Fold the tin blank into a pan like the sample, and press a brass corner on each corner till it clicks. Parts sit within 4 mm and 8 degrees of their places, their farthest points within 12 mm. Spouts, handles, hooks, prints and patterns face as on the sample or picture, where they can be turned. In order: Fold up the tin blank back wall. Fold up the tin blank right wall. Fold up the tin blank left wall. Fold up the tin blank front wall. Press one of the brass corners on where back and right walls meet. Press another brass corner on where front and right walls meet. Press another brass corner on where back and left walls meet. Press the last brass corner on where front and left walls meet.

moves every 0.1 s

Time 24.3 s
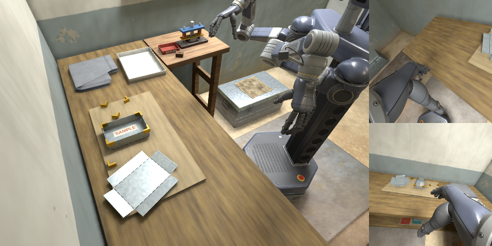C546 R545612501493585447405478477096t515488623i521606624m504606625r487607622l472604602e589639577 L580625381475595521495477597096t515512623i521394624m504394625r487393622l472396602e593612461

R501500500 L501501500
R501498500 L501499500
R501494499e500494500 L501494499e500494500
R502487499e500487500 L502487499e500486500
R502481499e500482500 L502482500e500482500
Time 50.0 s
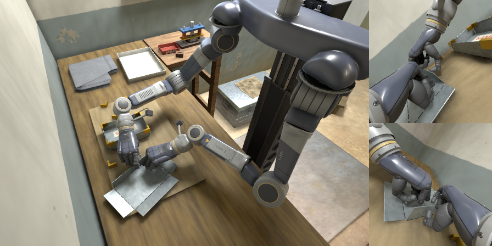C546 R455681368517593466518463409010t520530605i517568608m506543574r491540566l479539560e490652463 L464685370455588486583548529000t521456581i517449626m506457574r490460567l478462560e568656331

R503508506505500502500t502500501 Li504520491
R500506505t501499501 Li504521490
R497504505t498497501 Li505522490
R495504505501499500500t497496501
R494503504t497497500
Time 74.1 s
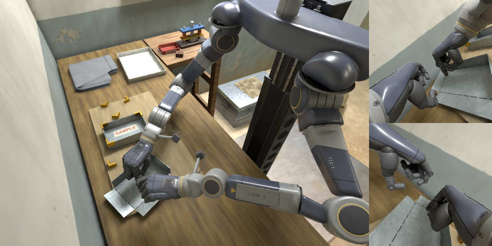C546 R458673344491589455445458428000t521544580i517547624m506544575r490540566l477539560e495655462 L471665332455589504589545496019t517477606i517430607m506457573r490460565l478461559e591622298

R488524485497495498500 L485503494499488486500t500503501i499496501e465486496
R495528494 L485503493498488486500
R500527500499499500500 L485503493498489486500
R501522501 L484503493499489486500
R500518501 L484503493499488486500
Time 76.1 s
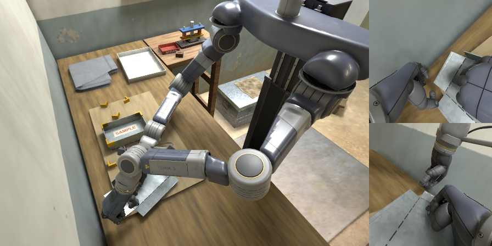C546 R455685341493586450448454428000t521544580i518547624m506544575r490540566l477539560e494655460 L452678320523597492587483546022t517479607i517427607m506456574r490460566l478461560e537608315

hold
Ri499503501
Ri499501500 L498502498
L498502497
hold
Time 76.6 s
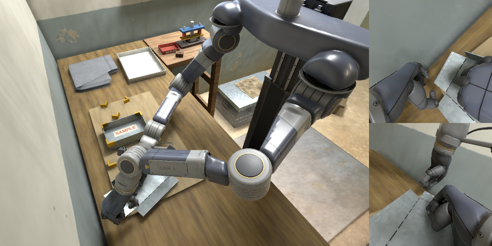C546 R456684341493586450448454429000t521544580i517548624m506544575r490540566l477539560e494655460 L451678320523597492587483546022t517479607i517427607m506456574r490460566l478461560e537608315

Ri499502501
Ri499503501
Ri499502501
Ri500501500 L499504499t500503500i500497500
L499509499
R500522500 L499514499501500498500
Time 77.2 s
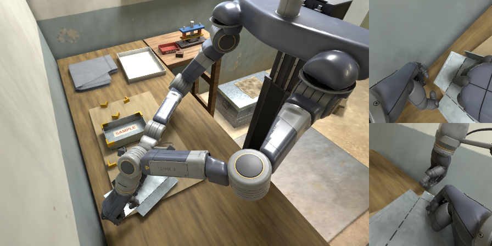C546 R456685341493586450448454428000t521544580i517547624m506544575r490540566l477539560e494655460 L452680320523597492587483546025t517481607i516425608m506456574r490460566l478461560e537609315

R501521501i499501500 L499517500501499497500
L500518501501499497500
L500515500501500498500
L501510501501500499500
L504505504
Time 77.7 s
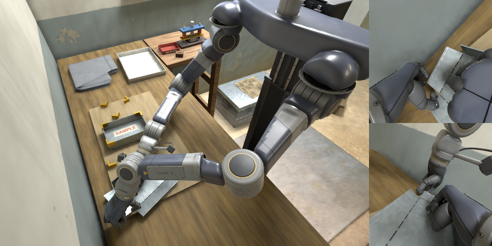C546 R456685341493586450448454428000t521544580i517547624m506544575r490540566l477539560e494655460 L452687321527596494586478547026t517482607i517424608m506456574r490460566l478461560e535612318

Ri499502501 L506502506
L506501506e502496496
L504500506
Ri499503501 L503499504501500499500i500505499
L502497504i501507499
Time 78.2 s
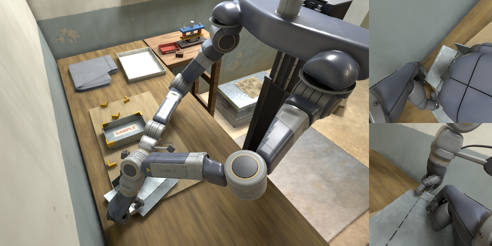C546 R456685341493586450448454428000t521544580i517548625m506544575r490540566l477539560e494655460 L454686323527596494585478547029t517482607i515418609m506456574r490460566l478461560e536611317

L502494503i501509498
Ri499502501 L502492503i502511497
L502492503i502510497
L503492504
L504493505500501501500i501507498
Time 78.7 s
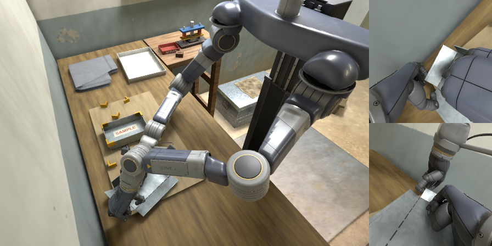C546 R456684341493586450448454428000t521544580i517549625m506544575r490540566l477539560e494655460 L455682325528596495585478547026t517482606i517425607m506456574r490460566l478461560e537609315

Ri499500500 L505494507499501502500
L506495507499500502500
L507497508499500502500
Ri500501500 L507499508498501503500
L506501507499501503500
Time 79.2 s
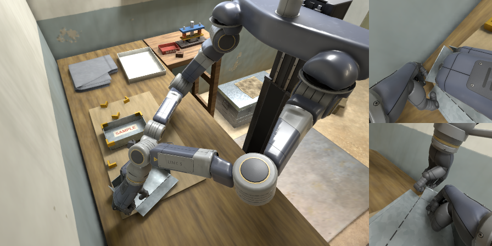C546 R456685341493586450448454428000t521544580i517548625m506544575r490540566l477539560e494655460 L459679328523597492587483547025t517482606i517426607m506456574r490460566l478461560e540608312

L503502504500501502500i500504499
Ri499503501 Li500503500
Ri499503501
Li500502500
L501502501
L501502502e498495500
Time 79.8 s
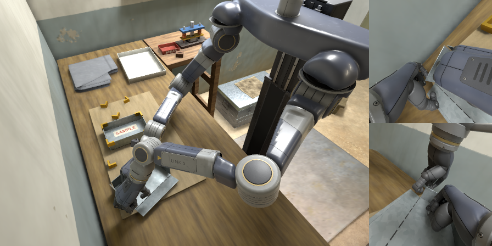C546 R456685341493586450448454428000t521544580i517548625m506544575r490540566l477539560e494655460 L459679329521597492587485547026t517482607i516425607m506456574r490460566l478461560e541608311

L502502503e498496500
L502502503i500502500
L502503503
hold
hold
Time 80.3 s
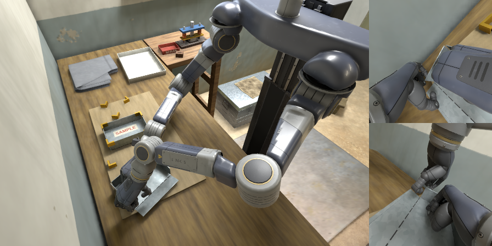C546 R456685341493586450448454428000t521544580i517548625m506544575r490540566l477539560e494655460 L460679330521597492587485547026t517482607i516424608m506456574r490460566l478461560e541607311

L501503501
L501503502
L501503502
L501503502
hold
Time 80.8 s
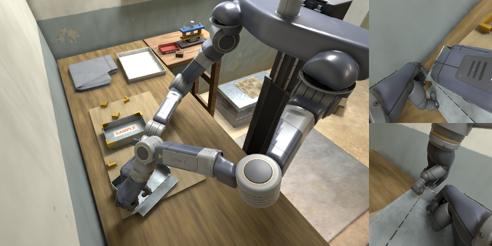C546 R456685341493586450448454428000t521544580i517548625m506544575r490540566l477539560e494655460 L460679330521597492587485547026t517482607i516424608m506456574r490460566l478461560e541607311

hold
L498503499
L496501496
R500518500 L496494495i500503500
R501514500 L496487495
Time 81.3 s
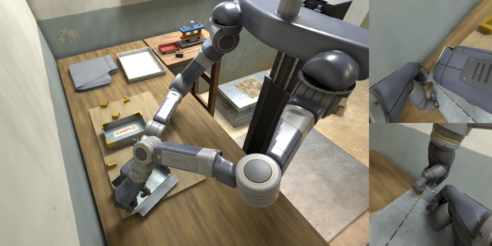C546 R456685341493586450448454428000t521544580i517549625m506544575r490540566l477539560e494655460 L459678329522597492587485546025t517482607i516427607m506456574r490460566l478461560e541607311

R501507500 L501486497501503502500i500498500
R502499501i500501500 L506488499501506505500t500496500i500504500
R510492506503500498500e499498504 L511492500502509508500t501489500
R520487511504499498500e502500509 L515497502504512511500t501490500
R528491517505499497500i499502501e508505511 L518500503504513512500i501505500
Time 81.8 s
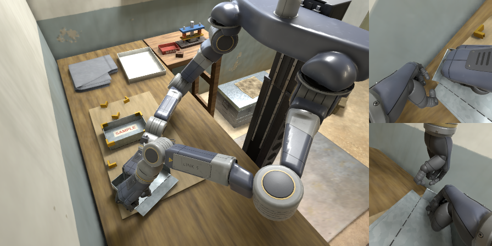C546 R458682343495589454447459426000t521544580i517547624m506544575r490540566l477539560e494655462 L461672328512599493593492536016t517475607i517431607m506456574r490460566l478461560e551606303

R531499519506499496500i500502501 L518500503504513512500t500501499i501505499m500500499r500500499l501500499
R523508513505499498500i500501500 L517501502504514511500t499504500i500503500m500500501r500500499l501500500e537508486
R512515506502499499500 L516502501504514511500t500499500m500500501r500500501e537508489
R506517502 L516502502504513512500t500496498i501505498m500500499r500500499l500500499e536509492
R504516501 L516502502504513512500t501487495i502513494m500500497r500500497l500500497e535507494
